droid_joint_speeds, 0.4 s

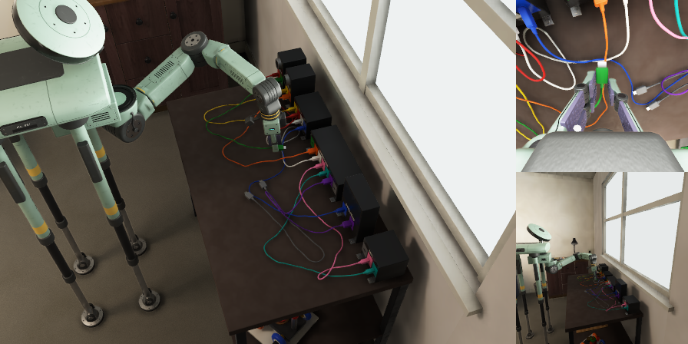R joints -32 105 81 103 78 92 125, 697 -185 95, 10 -3 -100, -30 -95 0, 19. Torso joints 541. Base. Camera 262 -1377 1483, 19 61 -77, 94 -33 -3

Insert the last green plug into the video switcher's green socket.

[0.28, -0.06, 0.24, -0.69, 0.13, -0.03, -0.11, 1.00, 0.000, 0.000, 0.000, 0.000]
